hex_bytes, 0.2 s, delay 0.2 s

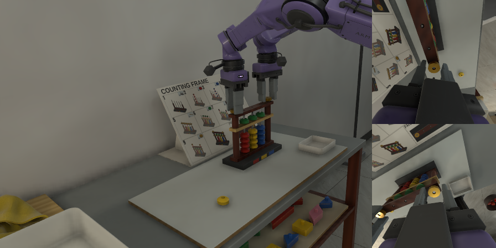R 268 259 1102, 0 100 0, 88 0 47, 40. L 134 258 976, 0 100 0, 31 0 -95, 40. Base. Camera 466, -2 29 96, 100 8 0

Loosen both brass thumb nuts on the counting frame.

7FE7FF8047F97F5D539378048008037FD805D54938800800800
